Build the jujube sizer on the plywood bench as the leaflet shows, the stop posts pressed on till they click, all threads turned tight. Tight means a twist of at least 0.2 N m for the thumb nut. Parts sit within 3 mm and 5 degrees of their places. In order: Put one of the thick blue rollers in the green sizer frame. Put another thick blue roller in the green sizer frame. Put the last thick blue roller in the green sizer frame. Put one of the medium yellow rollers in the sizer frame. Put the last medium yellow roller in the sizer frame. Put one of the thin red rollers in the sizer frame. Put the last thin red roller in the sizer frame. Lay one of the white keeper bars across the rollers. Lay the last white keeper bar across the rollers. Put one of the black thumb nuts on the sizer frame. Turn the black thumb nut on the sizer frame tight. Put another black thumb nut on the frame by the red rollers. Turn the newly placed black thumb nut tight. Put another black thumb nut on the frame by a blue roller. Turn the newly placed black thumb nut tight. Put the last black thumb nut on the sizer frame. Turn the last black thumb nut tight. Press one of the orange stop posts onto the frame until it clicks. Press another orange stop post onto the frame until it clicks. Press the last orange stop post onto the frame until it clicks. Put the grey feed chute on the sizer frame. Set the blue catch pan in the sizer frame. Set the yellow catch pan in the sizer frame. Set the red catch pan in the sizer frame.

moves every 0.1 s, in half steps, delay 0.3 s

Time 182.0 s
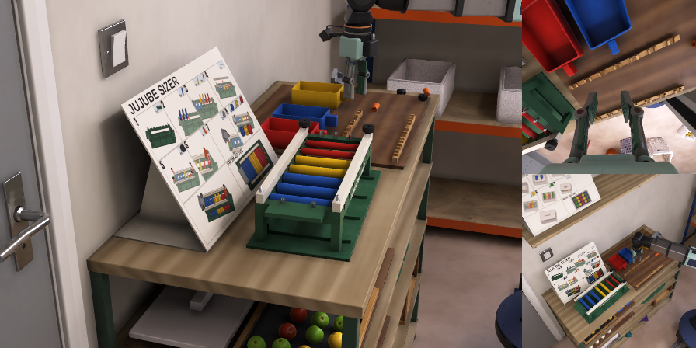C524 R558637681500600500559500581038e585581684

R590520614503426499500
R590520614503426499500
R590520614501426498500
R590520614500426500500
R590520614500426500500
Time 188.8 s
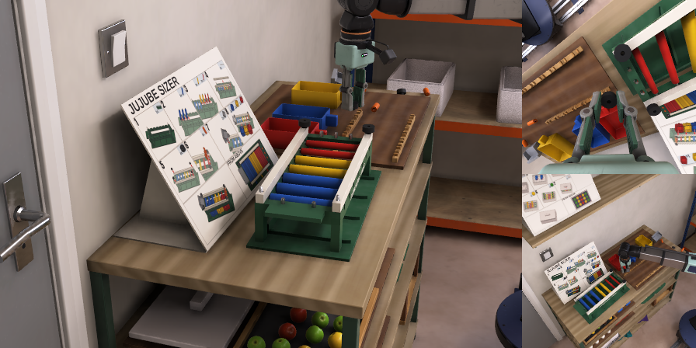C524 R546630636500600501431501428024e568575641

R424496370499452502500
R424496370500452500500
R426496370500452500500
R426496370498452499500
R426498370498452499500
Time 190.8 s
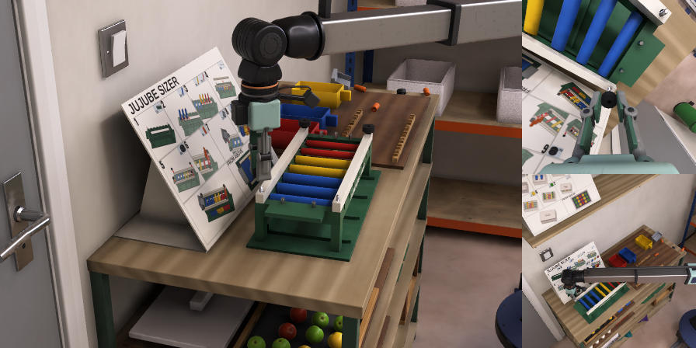C524 R498633554500600500530500405024e519577567

hold
R500504500
R500510500
R502516501
R502518501
R502518501
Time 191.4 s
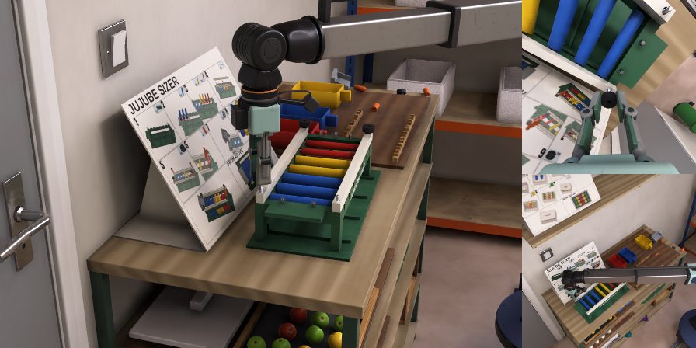C524 R498634554500600500530500405024e519578567

R500516500500504500500
R500510500500526500500
R500506500500554500500
R498504499500592500500
R498504499500622500500
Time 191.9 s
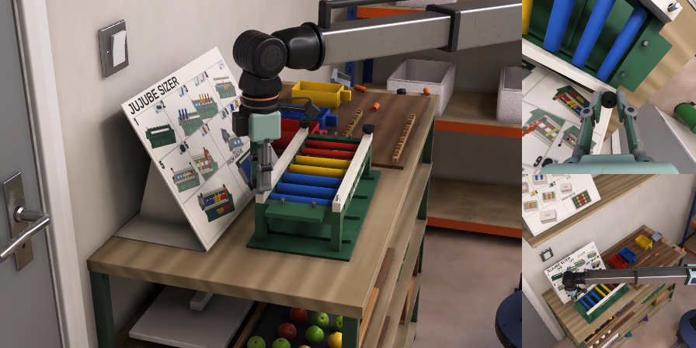C524 R498637554500600500527500404024e520581567

R499504497500640500500
R499504497500650500500
R498504499500652500500
R496504499500654500500
R496504499500654500500
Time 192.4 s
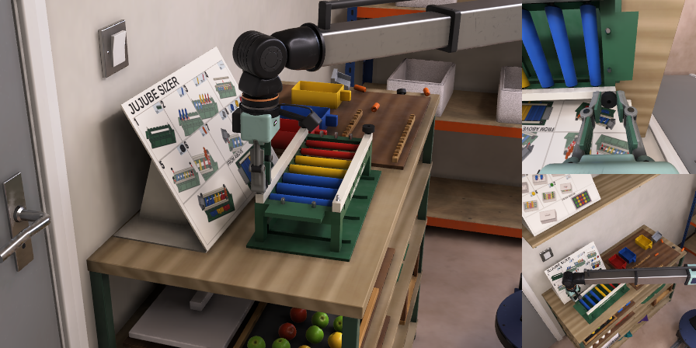C524 R498637554500600500454500411024e519581567

R496504499502654501500
R496504499502654501500
R496504500500654500500
R496504500500654500500
R497504501500654500500
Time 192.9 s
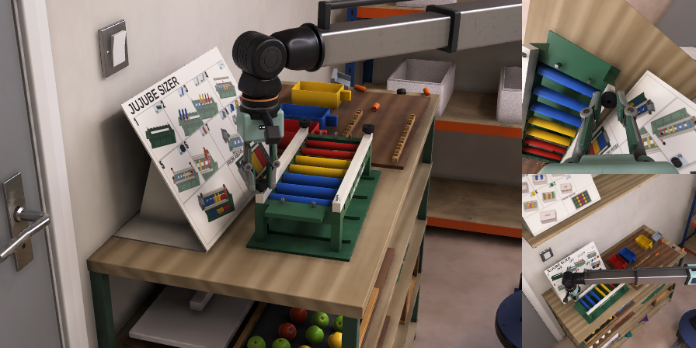C524 R498637553500600500400500494024e519581566

R497504501500654500500
R497504501500654500500
R497504501500654500500
R497504501500654500500
R497504501500654500500
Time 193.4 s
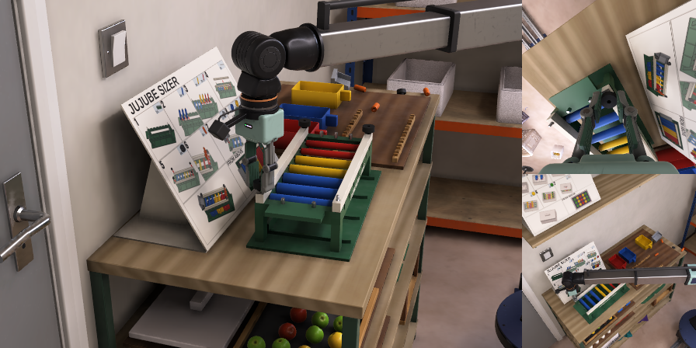C524 R498638554500600500444500583024e519581566

R499504502500654500500
R499504502500654500500
R499504502500654500500
R499504502502654501500
R499504502502654501500
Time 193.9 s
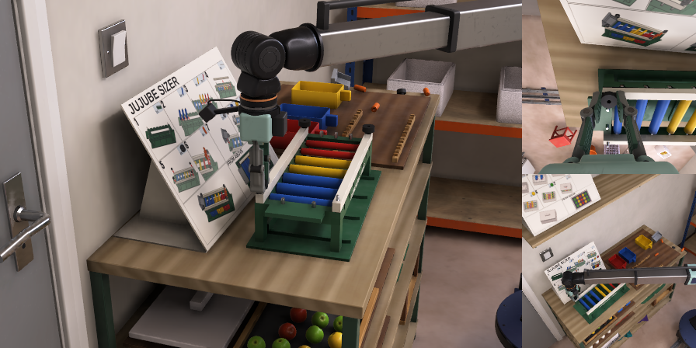C524 R498638554500600500542500591024e519581567

R499504502502654501500
R500504500500654500500
R500504500500654500500
R500504500500650500500
R500504500502634501500
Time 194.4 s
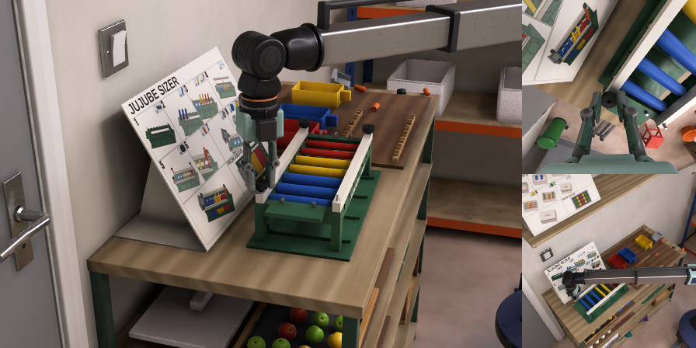C524 R498638554500600500599500511024e519581567

R500504500502610501500
R500504500502574501500
hold
hold
hold
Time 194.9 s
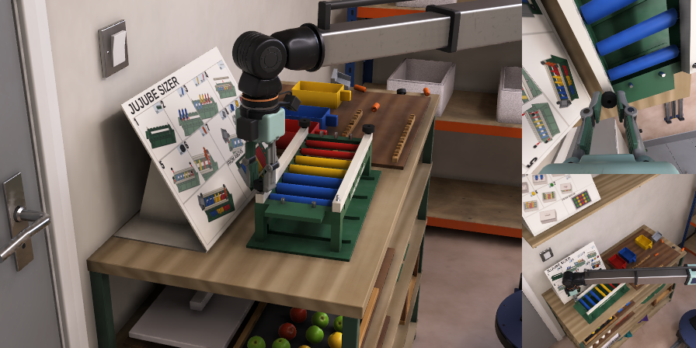C524 R498638554500600500574500433024e519582567

hold
hold
R498504499500500500510
hold
hold
R500500500
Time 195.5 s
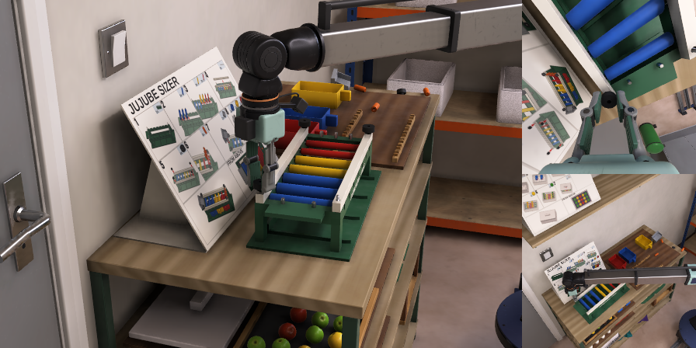C524 R498638554500600500569500428024e519582567

R502498501502496501500
R500498500502474501500
R500500500500444500500
R500500500500408500500
R500500500500378500500
